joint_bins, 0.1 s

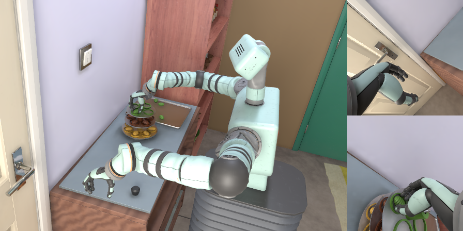R joints 67 52 -47 110 82 -116 112, 551 -172 156, -1 0 -100, 97 -23 -1, 22, tips 13 22 105, 18 57 105, 3 57 105. L joints 47 117 -49 122 98 -43 45, 440 421 197, 0 0 -100, -100 3 0, 45, tips 13 -10 105, 18 -68 106, 3 -68 106. Torso joints 223. Base. Camera 94 1142 948, 18 -85 -50, -95 -27 12

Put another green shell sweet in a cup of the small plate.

130 129 128 129 132 125 130 72 128 128 128 128 128 128 128 128 128 128 128 128 128 128 128 128 145 128 128 128 128 128 128 128 128 128 128 128 128 128
